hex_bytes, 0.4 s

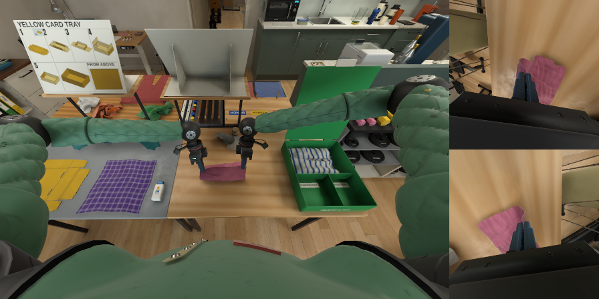R 95 652 395, -6 92 -40, 0 -40 -92, 3. L -110 649 375, 17 92 -35, 1 36 93, 2. Base. Head 0 52. Camera 764, 0 79 61, 100 0 0

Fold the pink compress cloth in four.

7E964A7EA6E680180BF3081B9C47F59417F87CBF6D800800800800800
